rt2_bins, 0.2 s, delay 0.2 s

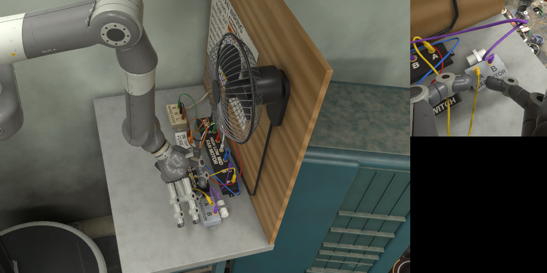R 598 -211 82, 54 -42 -73, -62 -79 0, 19, tips 0 -23 158, 30 122 159, 0 20 160, -30 121 160. Base. Camera 223 -959 1211, 30 62 -73, 93 -37 7

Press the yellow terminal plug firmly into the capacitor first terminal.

0 132 125 121 128 128 128 222 128 128 128 128 128 128 128 128 128 128 128 128 128 128 128
